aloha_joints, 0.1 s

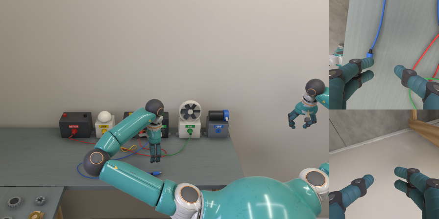R joints 138 106 -64 112 -78 108 151, 471 -388 138, 28 -11 -95, 38 92 0, 32, tips 0 -25 145, 12 24 147, -12 24 146. L joints 138 97 -70 118 -65 106 60, 433 291 78, 3 2 -100, 100 5 3, 31, tips 0 25 145, 12 -24 147, -12 -24 146. Torso joints 233. Base. Camera -593 439 905, 85 -16 -50, -18 -98 1
[2.405, 1.686, -1.220, 2.067, -1.130, 1.844, 1.040, 0.25, 0.000, 0.025, 0.145, 0.012, -0.024, 0.147, -0.012, -0.024, 0.146, 2.411, 1.843, -1.114, 1.949, -1.359, 1.892, 2.641, 0.25, 0.000, -0.025, 0.145, 0.012, 0.024, 0.147, -0.012, 0.024, 0.146, 0.233, 0.000, 0.000, 0.000]

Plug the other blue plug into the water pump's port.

[2.379, 1.737, -1.203, 2.145, -1.093, 1.826, 0.926, 0.25, 0.000, 0.024, 0.145, 0.012, -0.024, 0.147, -0.012, -0.024, 0.146, 2.411, 1.843, -1.114, 1.949, -1.359, 1.892, 2.641, 0.25, 0.000, -0.026, 0.146, 0.012, 0.025, 0.147, -0.012, 0.024, 0.146, 0.233, 0.000, 0.000, 0.000]
